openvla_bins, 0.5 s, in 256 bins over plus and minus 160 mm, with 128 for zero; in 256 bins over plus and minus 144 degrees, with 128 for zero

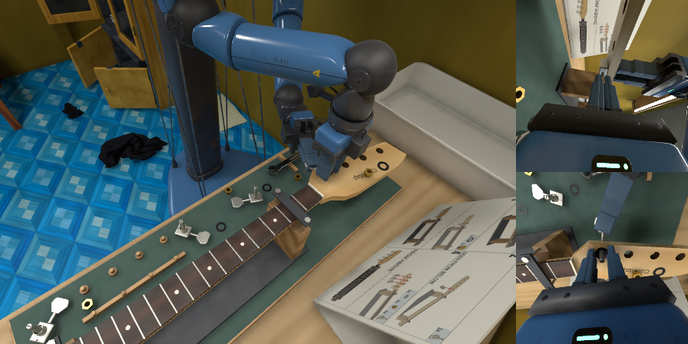R 141 -6 584, -6 62 78, 75 -49 44, 22. L 119 -17 636, 17 78 -60, 6 -62 -79, 4. Base. Camera 605, 6 -62 -78

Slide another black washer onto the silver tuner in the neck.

128 126 125 128 128 128 101 128 128 128 128 128 128 0 128 128 128
